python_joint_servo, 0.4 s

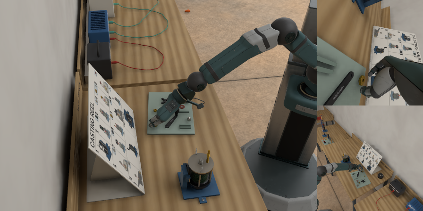R joints 51 41 81 7 -51, 511 -575 38, -12 -59 -80, 98 -21 0, 22, tips 15 21 125, 15 72 125, 6 44 74. Torso joints 476. Base. Camera 1394 -198 969, -69 -28 -66, -38 92 0
arm.servo_j([0.883, 0.716, 1.420, 0.120, -0.898])
arm.gripper.move(0.022)
arm.move_thumb(0.015, 0.021, 0.125)
arm.move_index(0.015, 0.072, 0.125)
arm.move_middle(0.006, 0.044, 0.074)
torso.move(0.476)
base.move(0.000, 0.000, 0.000)

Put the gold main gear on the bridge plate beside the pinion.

arm.servo_j([0.883, 0.728, 1.430, 0.097, -0.901])
